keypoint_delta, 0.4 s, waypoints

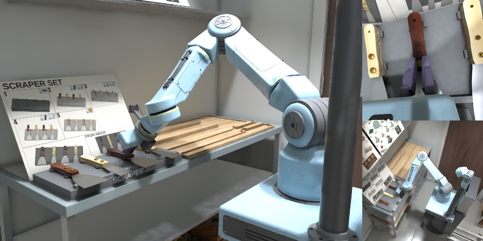R -155 305 1050, -54 71 45, 65 1 76, 10. Base. Camera 363, 0 20 98, 100 0 0

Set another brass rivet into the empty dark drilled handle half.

R501500500492500492506500509
